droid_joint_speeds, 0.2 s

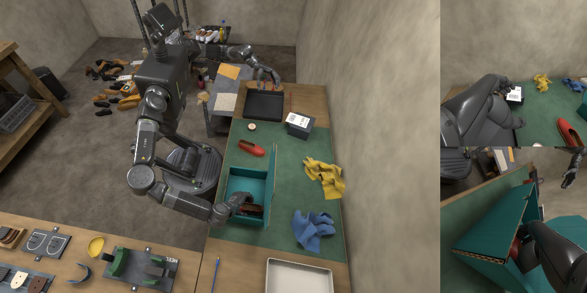R joints 53 79 -67 74 140 -56 -135, 473 -478 28, 57 3 -82, -5 100 1, 46, tips 15 12 124, 21 75 126, 4 72 126, -13 68 121, -27 70 110. L joints 50 46 -37 123 47 -61 75, 508 100 234, 21 -68 -70, -97 -9 -21, 71, tips 15 -4 125, 21 -90 125, 4 -90 126, -12 -91 122, -27 -88 109. Torso joints 266. Base. Camera 479 -822 981, -16 56 -81, 98 19 -5

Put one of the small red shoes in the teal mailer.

[0.07, 0.08, 0.05, 0.10, -0.06, -0.05, 0.13, 0.44, 0.000, -0.022, 0.000, 0.000, 0.027, 0.000, 0.000, 0.032, 0.000, 0.000, 0.035, 0.000, 0.000, 0.028, 0.000, 0.13, -0.10, -0.35, -0.03, 0.03, 0.32, -0.91, 0.23, 0.000, 0.000, 0.000, 0.000, 0.000, 0.000, 0.000, 0.000, 0.000, 0.000, 0.000, 0.000, -0.001, -0.011, -0.002, 0.000, 0.000, 0.000, 0.00]
